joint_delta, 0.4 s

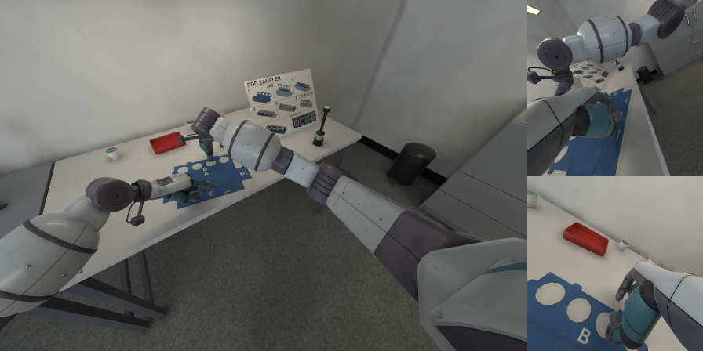R joints 86 21 -52 83 25 -78 45, 914 -47 23, 3 -1 -100, 100 -2 3, 13, tips 24 34 134, 26 82 135, 9 54 93. L joints 71 45 -50 109 77 -48 -23, 697 50 10, 13 -28 -95, -39 87 -31, 0, tips 44 -96 117, 40 -136 150, 7 -50 80. Torso joints 386. Base. Head -23 45. Camera 226 -29 538, 65 -27 -71, -39 -92 0

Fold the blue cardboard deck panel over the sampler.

R490500488489494523507499t500500500i500500500m500500500 L483496495484500516476500t500499500i500500500m500500500 B500500500
